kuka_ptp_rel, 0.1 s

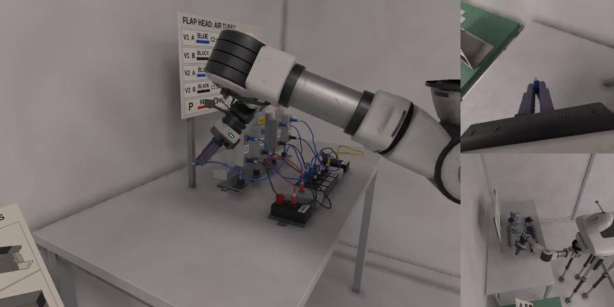R joints -18 112 106 98 106 94 -122, 808 -154 1029, 49 45 -75, 68 -73 0, 10. Torso joints 684. Base. Camera 310 542 1300, 48 -83 -28, -86 -51 1

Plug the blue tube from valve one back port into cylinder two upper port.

PTP_REL {A1 0.06, A2 0.84, A3 -2.79, A4 0.40, A5 -0.41, A6 1.07, A7 2.48}
GRIP(0.2)
SET_torso({t1 -1.1})
